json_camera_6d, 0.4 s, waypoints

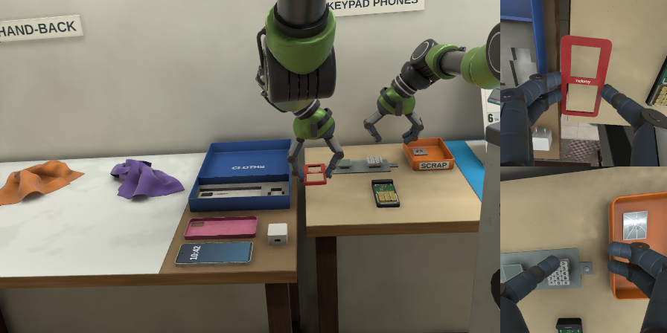R 367 -69 1365, 7 79 61, 100 -2 -10, 53, tips 0 -36 134, 12 35 136, -12 34 136. L 149 13 1201, 9 91 40, 99 -4 -11, 43, tips 0 28 145, 12 -32 147, -12 -32 146. Base. Camera 573, -9 -91 -40
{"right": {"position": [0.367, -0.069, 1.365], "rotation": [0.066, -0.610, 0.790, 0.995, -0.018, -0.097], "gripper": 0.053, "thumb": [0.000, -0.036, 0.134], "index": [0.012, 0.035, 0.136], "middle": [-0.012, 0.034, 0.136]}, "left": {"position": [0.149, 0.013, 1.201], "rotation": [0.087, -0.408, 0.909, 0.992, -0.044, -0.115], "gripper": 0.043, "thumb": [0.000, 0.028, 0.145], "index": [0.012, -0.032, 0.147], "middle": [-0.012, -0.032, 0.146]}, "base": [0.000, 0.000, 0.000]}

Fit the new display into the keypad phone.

{"right": {"position": [0.245, -0.037, 1.351], "rotation": [0.088, -0.413, 0.907, 0.995, -0.013, -0.102], "gripper": 0.057, "thumb": [0.000, -0.038, 0.135], "index": [0.012, 0.037, 0.136], "middle": [-0.012, 0.036, 0.136]}, "left": {"position": [0.149, 0.013, 1.201], "rotation": [0.087, -0.408, 0.909, 0.992, -0.044, -0.115], "gripper": 0.028, "thumb": [0.000, -0.006, 0.130], "index": [0.012, 0.001, 0.135], "middle": [-0.012, 0.000, 0.136]}, "base": [0.000, 0.000, 0.000]}
